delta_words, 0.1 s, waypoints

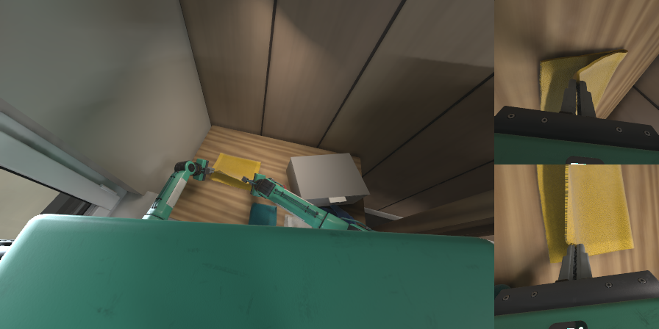R 27 843 406, -30 80 53, 22 -48 85, 2. L -207 839 482, 41 81 42, 22 -54 81, 4. Base. Head 3 58. Camera 1702, 0 85 53, 100 0 0

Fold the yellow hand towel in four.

R down 15 tipaway 0 close 2 L down 15 tipnear 1 open 2 E499500
